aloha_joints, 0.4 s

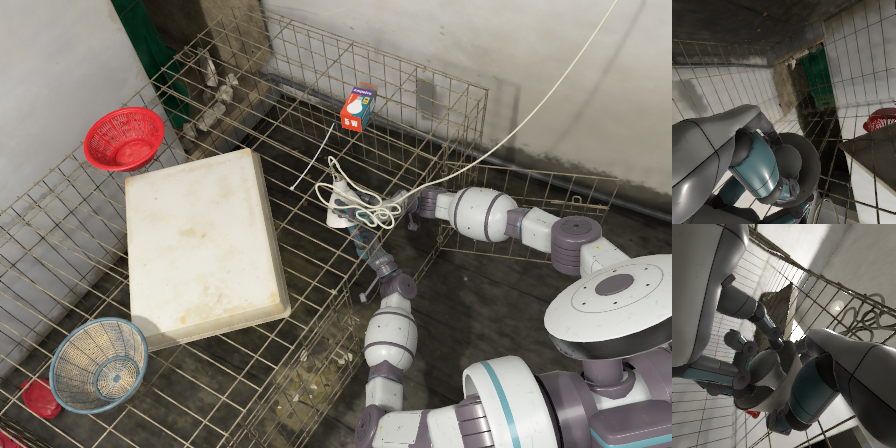R joints 111 -3 -90 39 21 58 -16, 946 359 494, 57 82 4, -72 48 50, 83, tips 22 8 153, 30 116 154, 6 106 155. L joints 62 25 -28 80 77 50 144, 911 363 444, 39 33 86, -91 -4 42, 38, tips 22 -19 153, 21 -99 155, 8 -56 79. Torso joints 9. Camera -93 420 1975, 55 -1 -84, -18 -98 -11
[1.084, 0.441, -0.494, 1.393, 1.338, 0.878, 2.521, 0.32, 0.022, -0.019, 0.153, 0.021, -0.099, 0.155, 0.008, -0.056, 0.079, 1.939, -0.046, -1.569, 0.688, 0.368, 1.008, -0.283, 0.69, 0.022, 0.008, 0.153, 0.030, 0.116, 0.154, 0.006, 0.106, 0.155, 0.009]

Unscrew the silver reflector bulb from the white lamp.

[1.179, 0.307, -0.423, 1.099, 1.097, 1.153, 1.964, 0.37, 0.022, -0.013, 0.153, 0.021, -0.102, 0.155, 0.008, -0.054, 0.090, 1.938, -0.045, -1.568, 0.689, 0.369, 1.008, -0.283, 0.57, 0.023, 0.021, 0.153, 0.030, 0.106, 0.155, 0.006, 0.104, 0.155, 0.009]
